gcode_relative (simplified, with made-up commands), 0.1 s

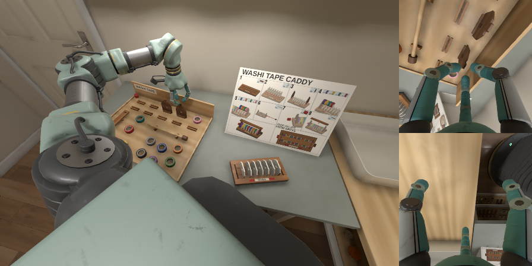R 303 -469 151, 0 0 -100, 0 100 0, 142, tips 0 -82 147, 71 41 147, -71 41 147. L 444 503 121, 7 2 -100, 22 98 4, 22, tips 0 20 147, 16 -10 147, -17 -10 147. Base. Head 42 52. Camera 80 50 593, 46 41 -78, 66 -75 0

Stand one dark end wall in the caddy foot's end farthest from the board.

T2 G91 G1 X0.8 Y-1.3 Z-11.5 A0.0 B0.0 C0.0 S22.8
